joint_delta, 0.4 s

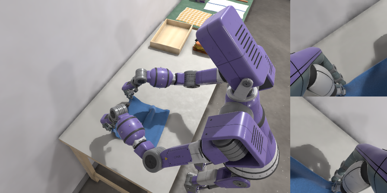R joints 63 12 -37 68 20 -73 27, 615 -104 63, -14 -1 -99, 99 4 -14, 0, tips 15 38 125, 21 53 126, 4 48 126, -13 47 121. L joints 63 19 -42 73 24 -74 33, 605 134 62, -14 0 -99, -99 -3 14, 0, tips 15 -38 125, 21 -52 126, 4 -49 126, -13 -47 122. Torso joints 482. Base. Camera 167 597 1091, 27 -56 -78, -90 -43 0

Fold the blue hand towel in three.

R491514505555502461509500t507548471i497471485m502485491r500500500 L492515505554503463512500t507453472i497529485m502515491r500500500 B500500500
